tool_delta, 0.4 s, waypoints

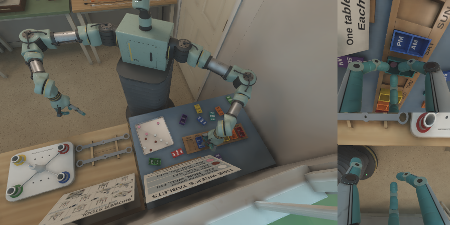R -532 860 444, 0 100 0, -98 0 21, 62, tips 0 -85 146, 13 8 147, -14 8 147. L 329 922 288, 0 100 0, -86 0 51, 22, tips 0 19 132, 17 -9 132, -17 -9 132. Base. Camera 959, 7 88 47, 100 -7 0

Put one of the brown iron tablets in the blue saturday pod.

R500501500500500500499t500501500i500500500m500500500 L500500475500500499502t500500500i500500500m499499501 B500500499
